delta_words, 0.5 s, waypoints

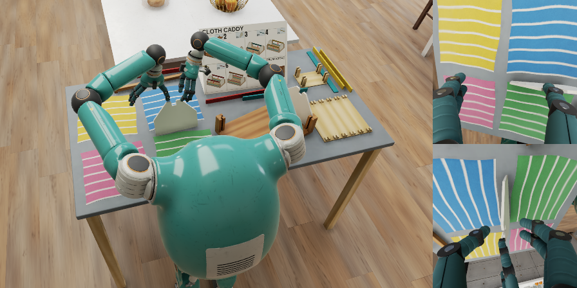R -86 1059 1137, -28 93 -25, 32 -15 -93, 50, tips 0 -34 145, 12 33 146, -12 33 146. L -217 1060 1098, -18 98 4, 93 16 33, 126, tips 0 75 145, 12 -74 147, -12 -74 147. Base. Camera 2090, 4 77 64, 100 -5 0

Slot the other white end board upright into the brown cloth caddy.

R left 5 down 4 away 5 tipnear 5 ccw 1 tipright 1 open 1t500500500i500500500m500500500 L down 3 near 1 tipleft 1t500496502 B500500500
